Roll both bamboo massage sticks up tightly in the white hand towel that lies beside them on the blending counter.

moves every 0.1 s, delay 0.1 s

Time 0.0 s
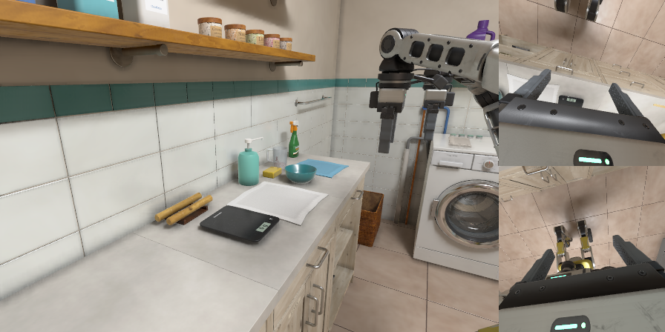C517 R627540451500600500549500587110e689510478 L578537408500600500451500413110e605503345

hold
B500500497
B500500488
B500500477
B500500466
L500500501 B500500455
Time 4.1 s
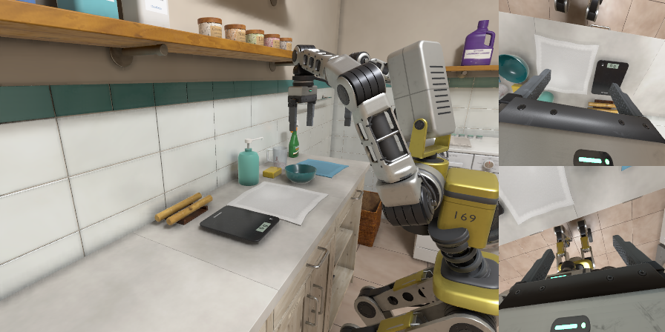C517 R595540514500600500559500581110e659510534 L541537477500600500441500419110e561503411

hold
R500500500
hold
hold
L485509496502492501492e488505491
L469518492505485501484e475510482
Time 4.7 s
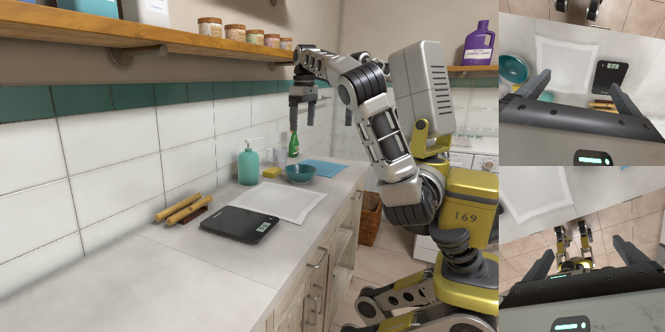C517 R595540514500600500559500581110e660510534 L541537477499600500442500418110e561503411

L463522490506482501500e471514479
L464521491506482501491e473516480
L464521492506482502500e474517481
L463521491506482502492e475519482
L464521491506482501500e476521483
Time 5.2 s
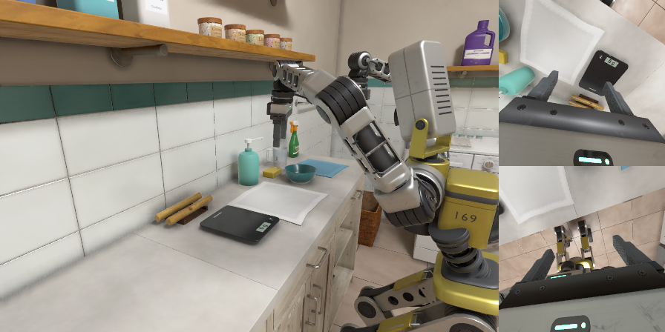C517 R595540514500600500559500581110e660510534 L521549473495599511473509404077e547511401

L464521491506482501492e480519485
L464520491506482502500e482518485
L464520490506482502492e485517487
L463521490506482502500
L463521490505482501491
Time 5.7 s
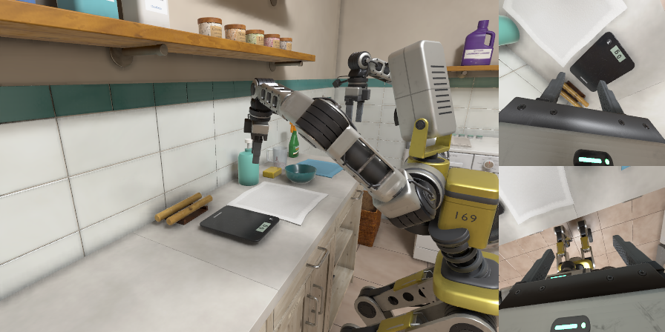C517 R595540514500600500559500581110e660510534 L501561468488597519506520402061e536521393

L464520490505482501500e488517492
L463520491506482502489e486521491
L463521490506482502500
L463520490506482502500
L464520490506482502500e491517496
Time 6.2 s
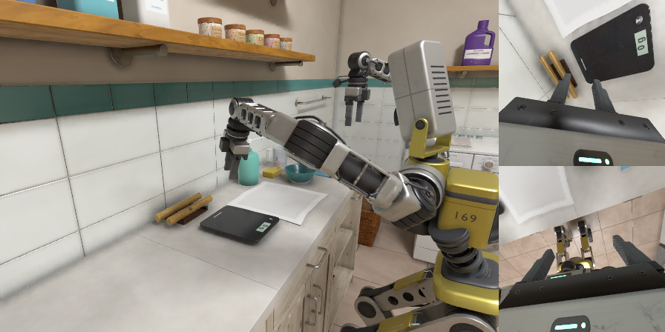C517 R595540514500600500559500581110e660510534 L482571463479595523535530411041e530531389

L464521490506482502500e490518498
L463521490506482502500
L463520490506482502500
L463520489506482501500
L463520489506482501500
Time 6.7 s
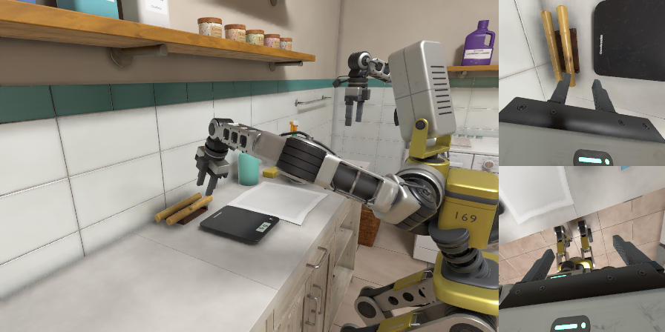C517 R595540514500600500559500581110e660510534 L462582458468591525562540432041e525539388

L464520490505482502500e491518508
L466519490505484502500e492517509
L479512493504490501500e496509506
Le499503501
L500499501
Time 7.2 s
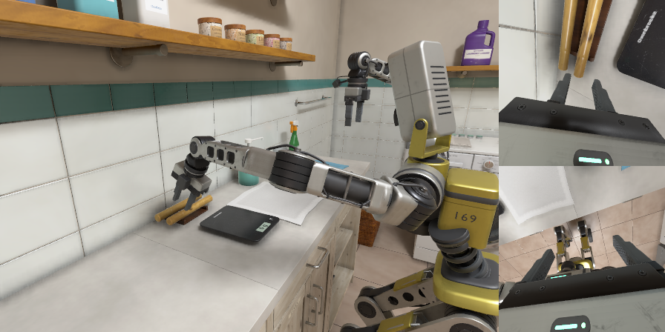C517 R595540514500600500559500581110e660510534 L444592453459588523578547457041e521546393

hold
hold
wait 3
L501500500
hold
L500500500
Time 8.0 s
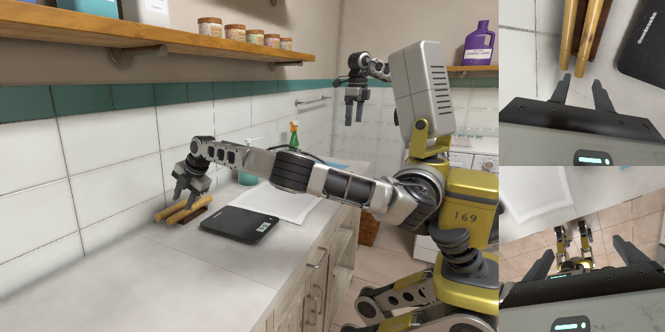C517 R595540514500600500559500581110e660510534 L445592453459588523577547457041e521547393

hold
hold
L492515505
L484529509
L482533510
L485528508
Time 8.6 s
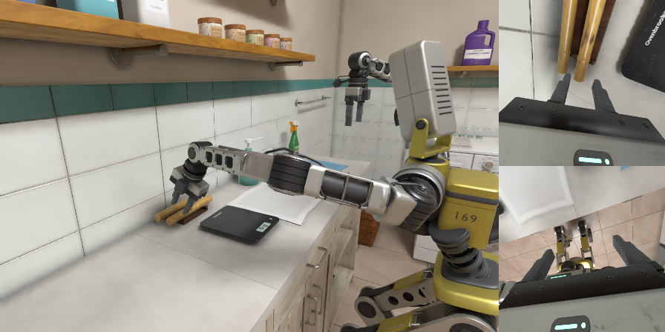C517 R595540514500600500559500581110e660510534 L441598455459588523577547457041e520550397

L489523506
L491518505
L495510503
hold
hold
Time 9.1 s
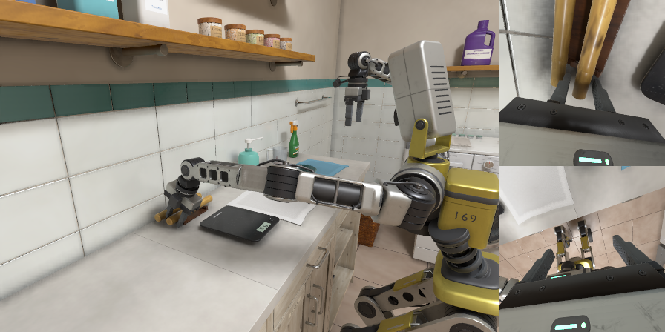C517 R595540514500600500559500581110e660510534 L436610458459588523577547457041e518558406

L500499499500499501460
hold
L500500500500500500500
hold
hold
